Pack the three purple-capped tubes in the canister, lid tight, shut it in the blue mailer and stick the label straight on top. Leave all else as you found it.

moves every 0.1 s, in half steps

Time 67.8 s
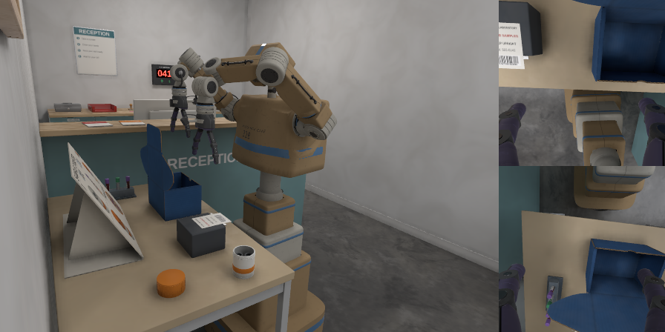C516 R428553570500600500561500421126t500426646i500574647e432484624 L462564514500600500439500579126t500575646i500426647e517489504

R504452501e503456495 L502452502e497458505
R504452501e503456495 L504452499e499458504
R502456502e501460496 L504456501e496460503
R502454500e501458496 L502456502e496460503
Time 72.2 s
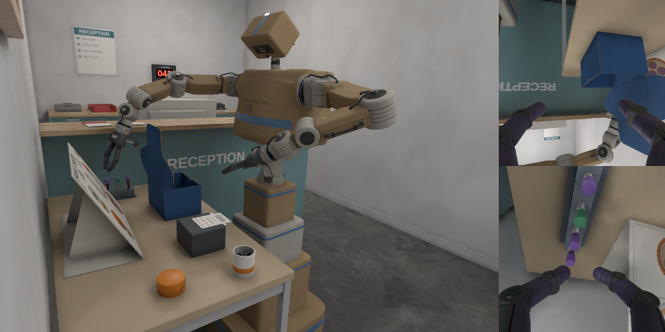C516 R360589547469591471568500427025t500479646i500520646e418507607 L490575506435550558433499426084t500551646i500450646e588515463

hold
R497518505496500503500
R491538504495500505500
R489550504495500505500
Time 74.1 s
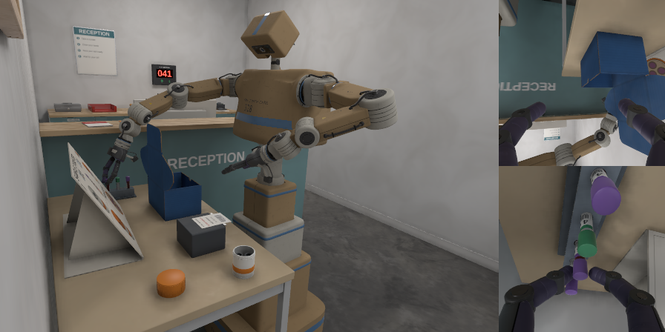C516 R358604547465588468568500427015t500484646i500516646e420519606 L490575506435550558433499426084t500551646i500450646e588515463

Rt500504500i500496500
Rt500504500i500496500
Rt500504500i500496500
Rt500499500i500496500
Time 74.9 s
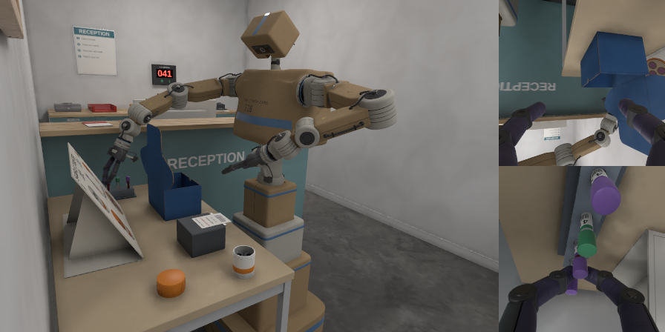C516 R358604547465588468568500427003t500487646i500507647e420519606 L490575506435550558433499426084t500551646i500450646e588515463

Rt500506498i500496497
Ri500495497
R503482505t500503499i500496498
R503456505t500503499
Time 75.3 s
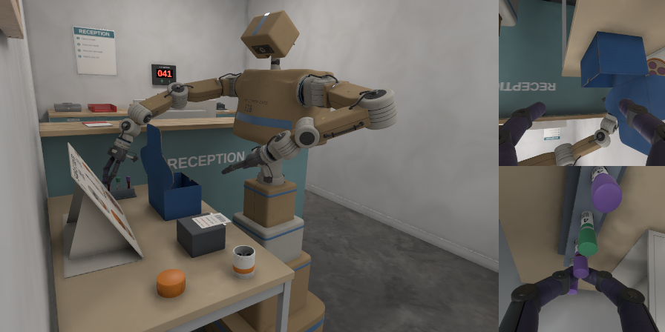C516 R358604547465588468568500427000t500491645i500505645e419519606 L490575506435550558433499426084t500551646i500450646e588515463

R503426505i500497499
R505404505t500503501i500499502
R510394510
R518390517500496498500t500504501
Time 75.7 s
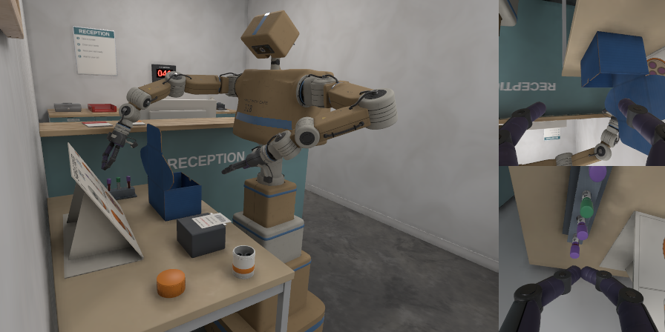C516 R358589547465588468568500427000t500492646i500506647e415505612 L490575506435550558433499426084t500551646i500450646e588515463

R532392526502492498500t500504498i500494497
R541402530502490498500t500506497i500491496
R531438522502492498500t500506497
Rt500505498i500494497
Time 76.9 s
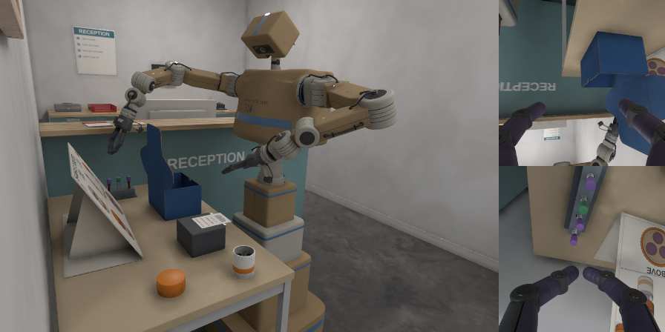C516 R364575550465588468571502429009t500485646i500512647e413496620 L490575506435550558433499426084t500551646i500450646e588515463

R492568491501506506500i500511500
R492568493501506506500t500497500
R493562495501504506500
R495560497501502506500t500501500i500499500
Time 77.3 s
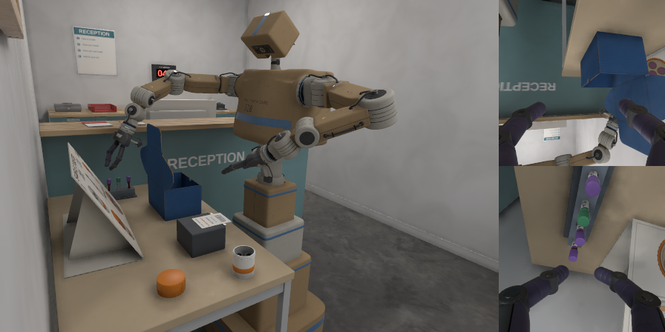C516 R362588548462587470568505427028t500477646i500522647e414506614 L490575506435550558433499426084t500551646i500450646e588515463

R496554499i500499500
R496550501
R494544501
R496540503
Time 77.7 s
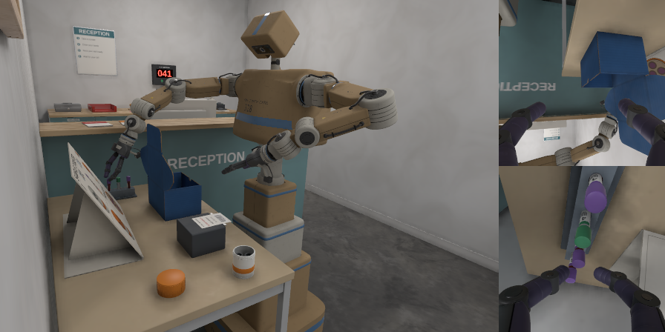C516 R360600547460587471568507427027t500478646i500521647e417515610 L490575506435550558433499426084t500551646i500450646e588515463

R498524502
R501510504
hold
hold
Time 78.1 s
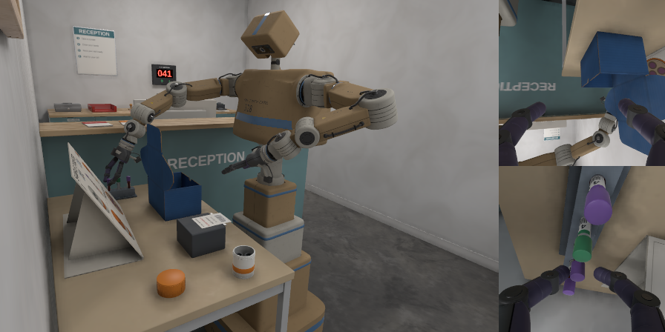C516 R360604547460587471568507427027t500478646i500521647e418518608 L490575506435550558433499426084t500551646i500450646e588515463

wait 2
R503496505
R504494507
R504494507
hold
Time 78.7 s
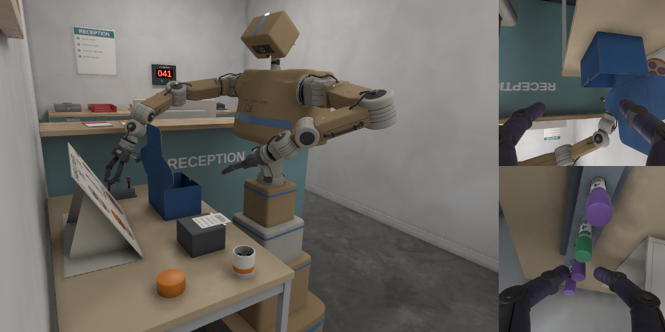C516 R360604548460587471568507427027t500478646i500521647e417517609 L490575506435550558433499426084t500551646i500450646e588515463

hold
R502494508498502500500
R501490512
R500492510498500500500
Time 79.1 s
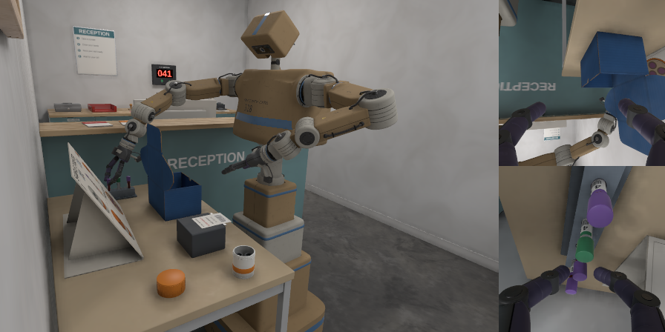C516 R360603549459586471567507426027t500478646i500521647e416517611 L490575506435550558433499426084t500551646i500450646e588515463

R501494506
hold
hold
Rt500505500i500495500
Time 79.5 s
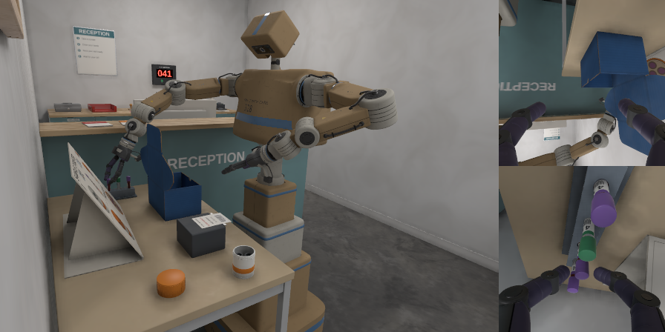C516 R360603549459586470568506427027t500478646i500521647e416516612 L490575506435550558433499426084t500551646i500450646e588515463

hold
Rt500505500i500495500
Rt500505500i500495500
Rt500505500i500495500
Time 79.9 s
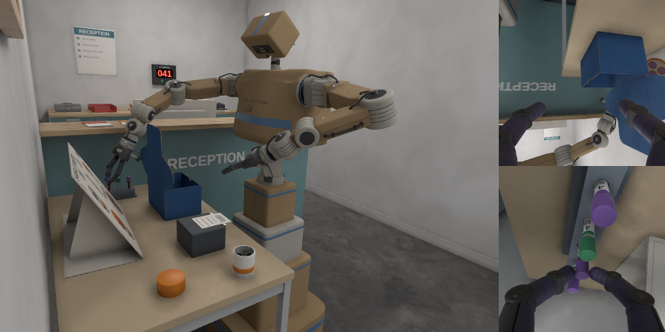C516 R360603549459586470568506427014t500485646i500515647e416516612 L490575506435550558433499426084t500551646i500450646e588515463

Rt500505500i500495500
Rt500502499i500497499
Rt500505498i500492497
Rt500508496i500487494
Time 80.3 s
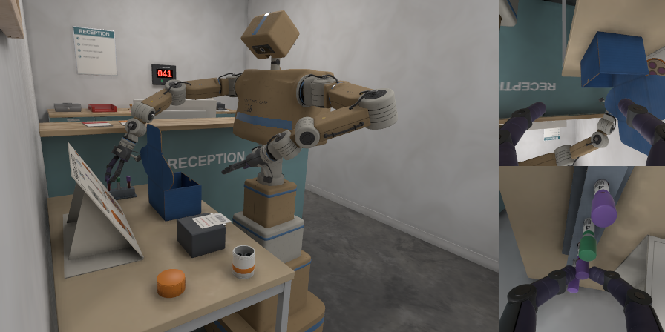C516 R360603549459586470568506427011t500486646i500514647e416516612 L490575506435550558433499426084t500551646i500450646e588515463

Rt500509496i500487494
R501494504500500498500t500509496i500486494
R497482505498500490500
R493462506497500484500
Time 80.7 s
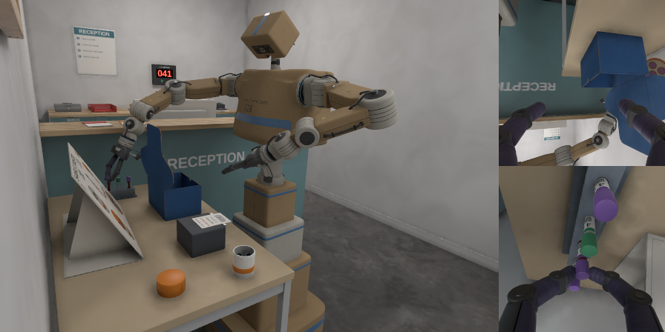C516 R359601549463588469568503426010t500487646i500513646e416516611 L490575506435550558433499426084t500551646i500450646e588515463

R495434505498500488500
R499410504
R506400507e492432512
R512398508502498498500e497430513 Le494504499
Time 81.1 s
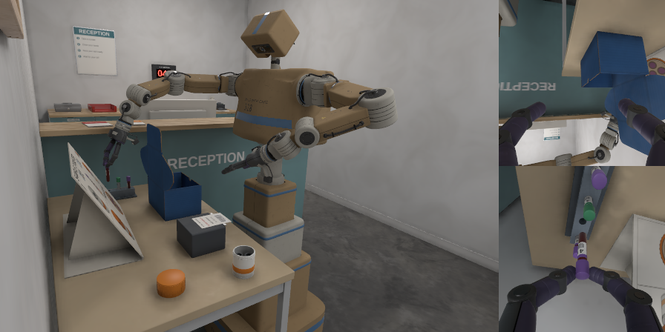C516 R359583549466589468568500427010t500487646i500513646e414506614 L490574506435550558433499426084t500551646i500450646e587514463

R526396515502494498500e495428526
R545398521502490498500e495428542
R558392523502486500500
R566400521502486500500
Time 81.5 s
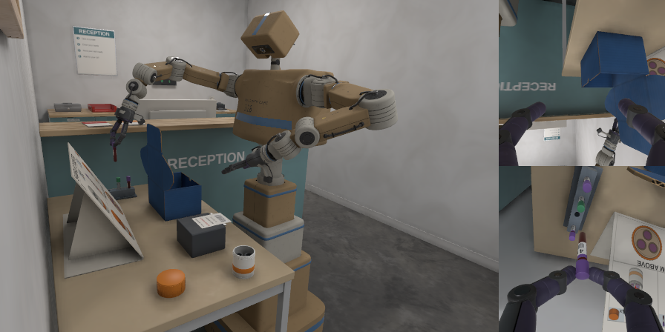C516 R368563552469589467573500432010t500487646i500513646e413490623 L490574506435550558433499426084t500551646i500450646e588515463

R575404517502484498500
R583410513502482498500
R591420507502482498500
R598432502502480498500
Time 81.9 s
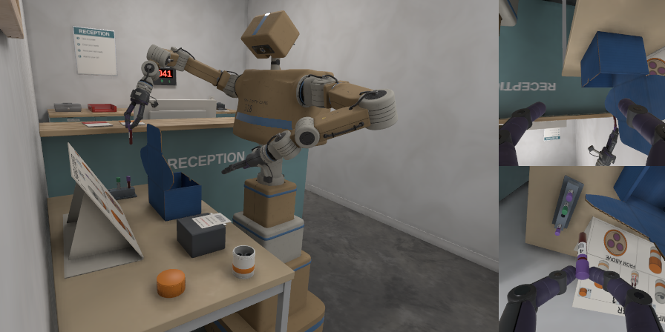C516 R385546554473589464581500441010t500487646i500513646e415479632 L490575506435550558433499426084t500551646i500450646e588515463

R607448492502480498500
R613464484502478498500e518468490
R615484476502478498500
R616502467502476498500
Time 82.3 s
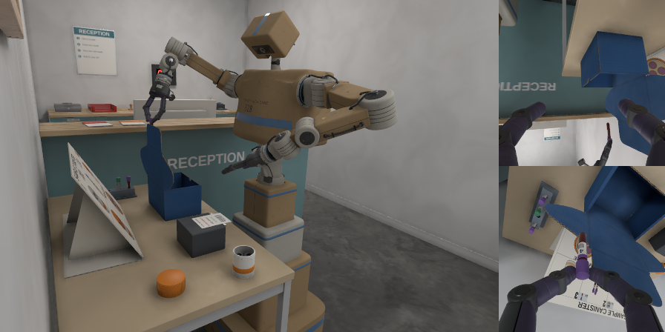C516 R408540549479589461588500453010t500487646i500513646e418472631 L490575506435550558433499426084t500551646i500450646e588515463

R608522461500478498500
R601536456500480498500
R594550454500480498500
R586560451498480500500e516524429
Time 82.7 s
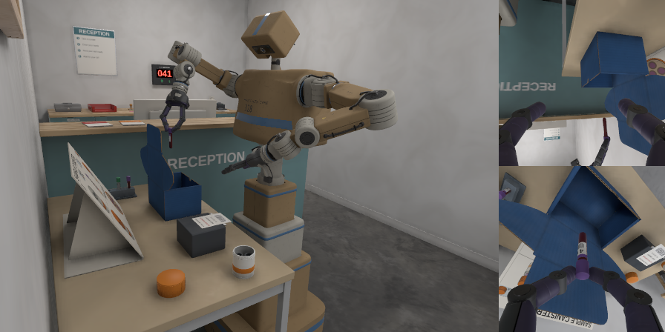C516 R428549539485590458594500467010t500487646i500513646e420474620 L490575506435550558433499426084t500551646i500450646e588515463

R577568449498482500500
R567570451498484500500
R553560460498488498500
R537546472496490501500
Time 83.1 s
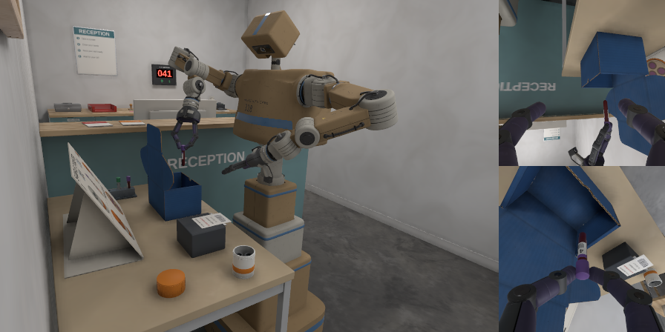C516 R441562529489589456597500476010t500487646i500513646e424481606 L490575506435550558433499426084t500551646i500450646e588515463

R519522486
R507506496498498500500
hold
hold
hold
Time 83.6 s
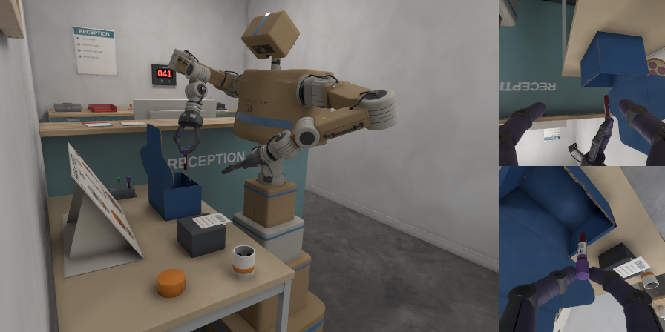C516 R442564527490589455598500478010t500487646i500513646e425483603 L490575506435550558433499426084t500551646i500450646e588515463

hold
R499496504
R496498503
hold
hold
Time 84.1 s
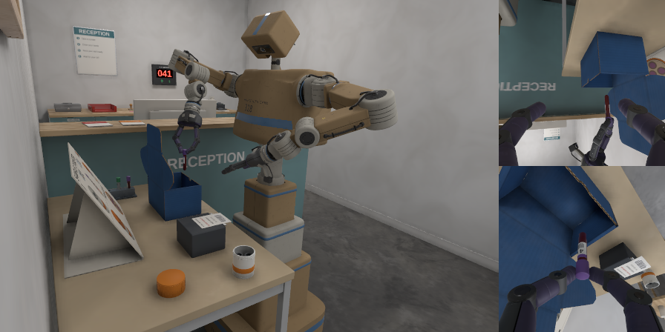C516 R441564527490589455598500478010t500487646i500513646e424484604 L490575506435550558433499426084t500551646i500450646e588515463

hold
hold
B502506504
R501496504 B506517510
B510530518
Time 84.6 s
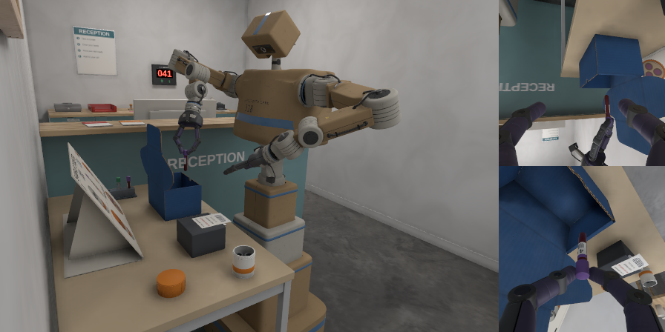C516 R444564523491589455598500480010t500487646i500513646e425484599 L493574502434550556434499425084t500551646i500450646e590515461

B514541525
B517550531
B520558535
B521562538
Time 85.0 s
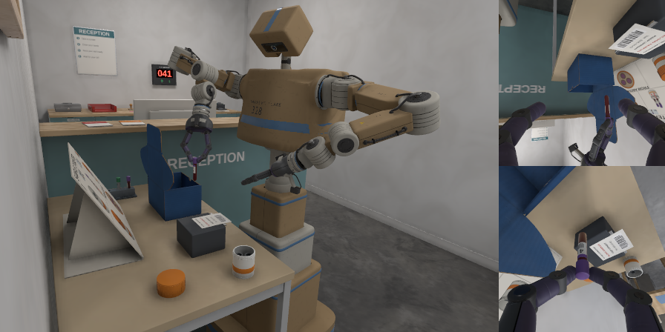C516 R458564493495589454599500489010t500487646i500513646e432484572 L509575478430550551441499419084t500551646i500450646e608515447

B521565540
B521563539
B520560536
B518554533
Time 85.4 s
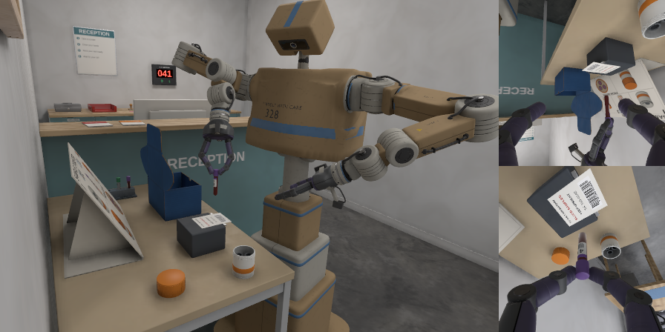C516 R477564465499589454600500498010t500487646i500513646e444483536 L528575454425550544449499414084t500551646i500450646e632515431

B515546528
B512535521
B508523514
B504510507
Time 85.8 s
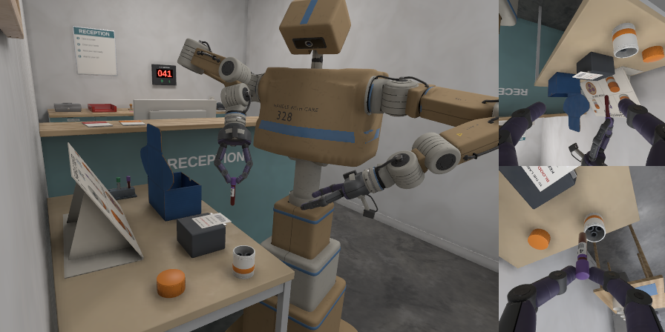C516 R491564446502589454600500505010t500487646i500513646e453483516 L543575439422550539455499411084t500551646i500450646e648515423

hold
hold
hold
hold
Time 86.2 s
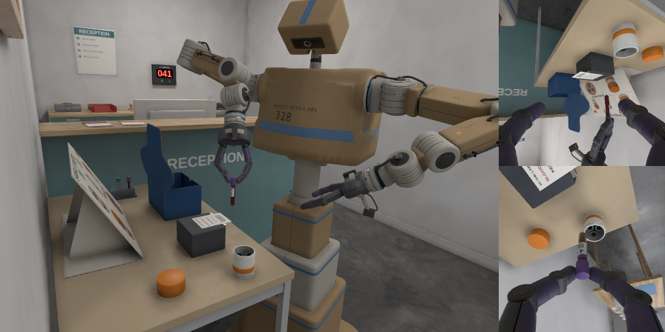C516 R490564446502589454600500505010t500487646i500513646e453484515 L543574439422550538455499411084t500551646i500450646e648515423

hold
hold
hold
R503518487
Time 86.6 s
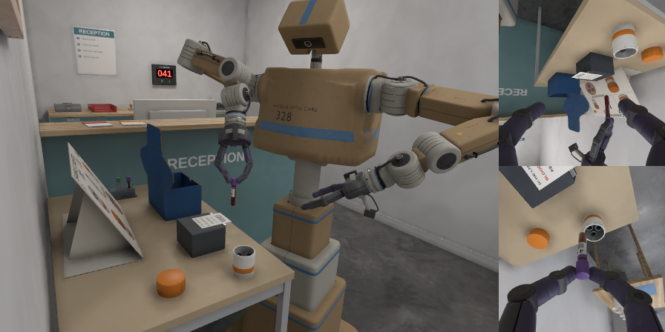C516 R490564446502589454600500505010t500487646i500513646e454484515 L543575439422550538455499411084t500551646i500450646e648515423

R511540467
R516560448
R516568441500500500500
R516562448
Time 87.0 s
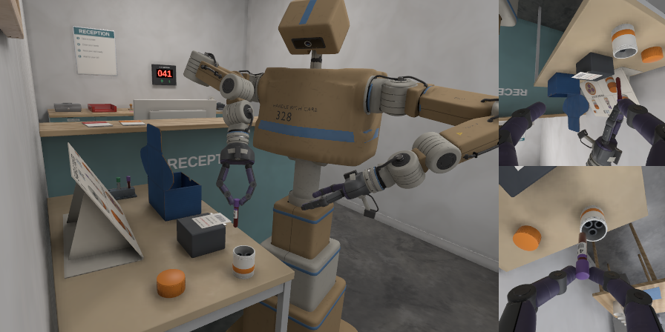C516 R493577434502589455600500505010t500487646i500513646e460493507 L543575439422550538455499411084t500551646i500450646e648515423

R511544463
R505520483
hold
hold
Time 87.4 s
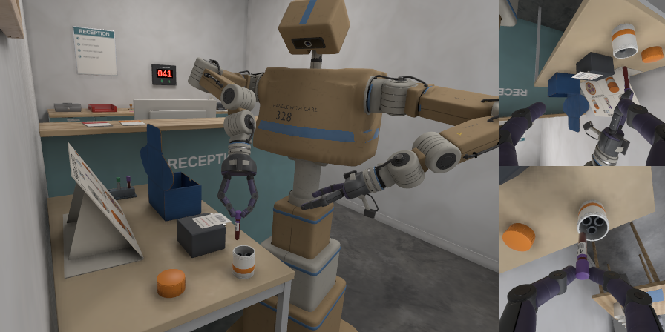C516 R494582431502589455600500505010t500487646i500513646e464498504 L543575439422550538455499411084t500551646i500450646e648515423

hold
L500498502
hold
R501498504
hold
R501498504
R500498502
hold
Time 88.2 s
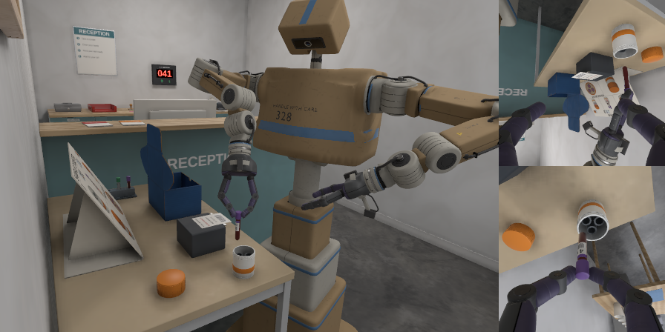C516 R495582431502589454600500505010t500487646i500513646e464498504 L543575439422550539455499411084t500551646i500450646e648515423

hold
R505516503
R507534505
R507542505
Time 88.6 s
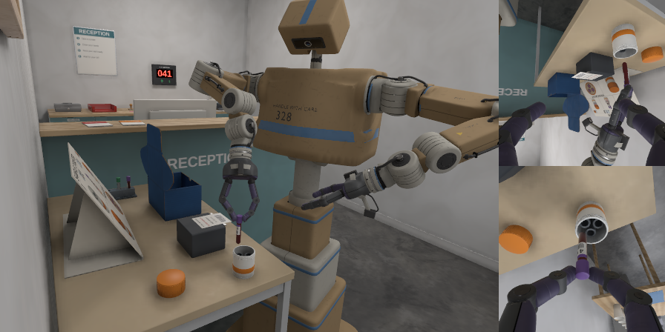C516 R495586430502589455600500505010t500487646i500513646e465500503 L543575439422550538455499411084t500551646i500450646e648515423

R503538504
R501538504
R498534502e511520494
R500538502
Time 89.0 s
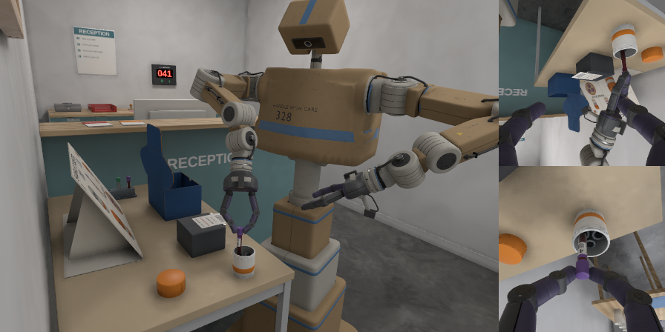C516 R496594430502589455600500505010t500487646i500513646e466506502 L543575439422550538455499411084t500551646i500450646e648515423

R501542504
R499544504
R499540504
R499524504
